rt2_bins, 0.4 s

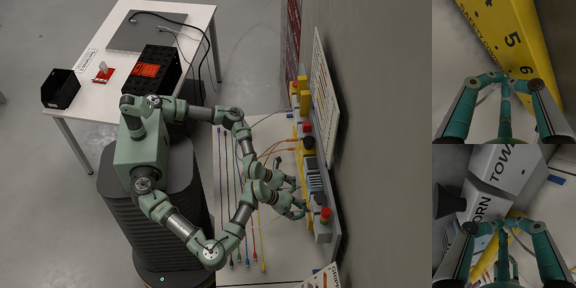R 645 -267 1040, 76 -3 -65, -65 3 -76, 8, tips 0 -9 143, 12 6 144, -13 5 144. L 643 -52 876, 75 1 -66, 66 1 76, 2, tips 0 4 141, 12 -1 144, -11 -2 144. Base. Camera 447 -1100 2553, -7 62 -78, 99 -2 -11

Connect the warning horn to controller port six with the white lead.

0 133 128 127 128 128 128 255 128 128 128 128 128 128 128 129 129 132 129 127 128 128 128 255 128 128 128 129 128 129 127 128 129 128 128 128
